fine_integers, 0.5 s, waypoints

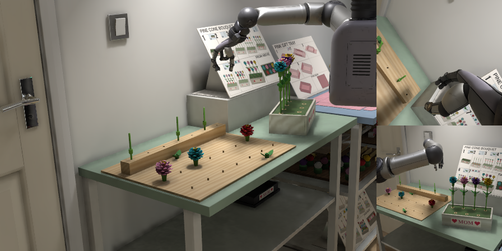R 529 -310 1027, -1 -6 -100, 98 -21 1, 42, tips 13 12 104, 20 66 105, 6 66 105, -8 34 56. Base. Camera -15 1337 1311, 37 -89 -27, -93 -38 -5
52885,-30988,102696,24087,19462,-685,4185,1276,1198,10418,1966,6647,10537,551,6639,10475,-841,3367,5595,0,0,0

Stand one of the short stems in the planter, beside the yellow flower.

59074,-25548,91448,25365,18525,-53,4223,1287,1170,10421,1964,6663,10539,548,6655,10479,-841,3344,5564,3,-6,1
